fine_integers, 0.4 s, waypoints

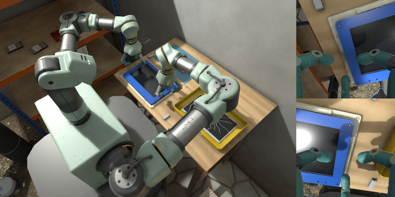R 420 80 858, 0 2 -100, -32 -95 -1, 49, tips 0 -34 133, 28 16 133, -28 16 133. L 416 337 861, -1 -1 -100, 24 -97 1, 47, tips 0 32 132, 27 -16 132, -27 -16 132. Base. Camera 32 -373 1644, 30 49 -82, 79 -61 -8
41984,7977,85799,-30856,5060,53,4920,0,-3395,13326,2759,1594,13268,-2781,1578,13274,41638,33722,86127,31115,3817,-108,4723,0,3207,13241,2690,-1628,13223,-2705,-1581,13240,0,0,0

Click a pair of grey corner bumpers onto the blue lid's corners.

48915,6452,86149,-27874,14370,27,4842,0,-3231,13293,2774,1593,13260,-2810,1576,13292,54667,35217,86188,29767,9984,12,4756,0,3234,13234,2720,-1668,13242,-2686,-1635,13235,-6,-7,1
